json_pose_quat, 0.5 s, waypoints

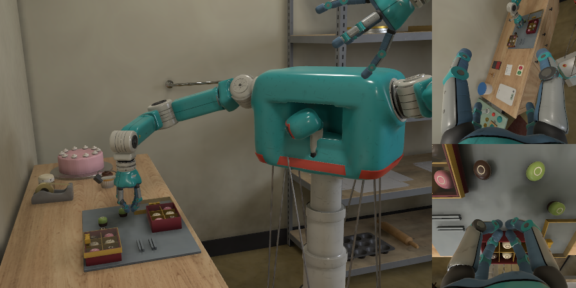R 428 -462 78, -1 0 -100, -99 -15 1, 12, tips 0 -13 123, 12 0 122, 0 13 122, -12 0 122. L 497 255 579, 21 -79 -58, -96 -26 1, 126, tips 0 73 123, 73 0 123, 0 -73 123, -73 0 123. Base. Camera 1335 607 601, -76 -60 -23, -61 79 -3
{"right": {"position": [0.428, -0.462, 0.078], "rotation": [0.005, 0.757, -0.653, -0.004], "gripper": 0.012, "thumb": [0.000, -0.013, 0.123], "index": [0.012, 0.000, 0.122], "middle": [0.000, 0.013, 0.122], "ring": [-0.012, 0.000, 0.122]}, "left": {"position": [0.497, 0.255, 0.579], "rotation": [0.280, 0.707, -0.539, 0.362], "gripper": 0.126, "thumb": [0.000, 0.073, 0.123], "index": [0.073, 0.000, 0.123], "middle": [0.000, -0.073, 0.123], "ring": [-0.073, 0.000, 0.123]}, "base": [0.000, 0.000, 0.000]}

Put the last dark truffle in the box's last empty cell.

{"right": {"position": [0.519, -0.486, 0.075], "rotation": [0.005, 0.757, -0.653, -0.001], "thumb": [0.000, -0.013, 0.124], "index": [0.013, 0.000, 0.123], "middle": [0.000, 0.013, 0.123], "ring": [-0.013, 0.000, 0.124]}}
